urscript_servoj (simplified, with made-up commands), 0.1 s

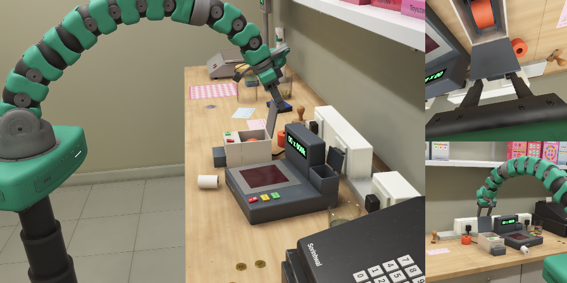R joints -36 18 8 13 -15 17 13, 730 317 188, 38 10 -92, -28 96 -1, 60. Torso joints 441. Camera 846 -989 628, -23 89 -39, 97 22 -7
servoj([-0.6286, 0.3194, 0.1333, 0.2256, -0.2570, 0.2905, 0.2244])
rq_move(116)
set_torso([0.441])

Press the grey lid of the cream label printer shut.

servoj([-0.6073, 0.2904, 0.1194, 0.2720, -0.2871, 0.2606, 0.2760])
